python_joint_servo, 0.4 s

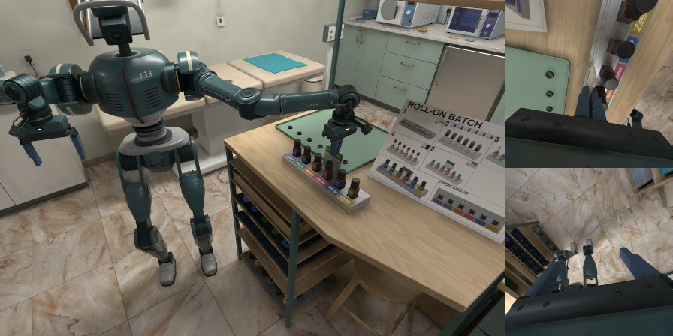R joints 111 54 -90 120 -70 98 -112, 366 -199 232, 0 0 -100, 0 -100 0, 110. L joints 85 26 79 47 98 99 -54, 414 655 119, -8 -3 -100, 32 -95 0, 3. Torso joints 444. Base. Camera 1170 205 685, -79 16 -60, 23 97 -4
right.servo_j([1.944, 0.935, -1.578, 2.095, -1.230, 1.710, -1.958])
right.gripper.move(0.110)
left.servo_j([1.482, 0.454, 1.386, 0.823, 1.717, 1.730, -0.943])
left.gripper.move(0.003)
torso.move(0.444)
base.move(0.000, 0.000, 0.000)

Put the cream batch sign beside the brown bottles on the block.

left.servo_j([1.478, 0.440, 1.386, 0.854, 1.715, 1.734, -0.959])
left.gripper.move(0.000)
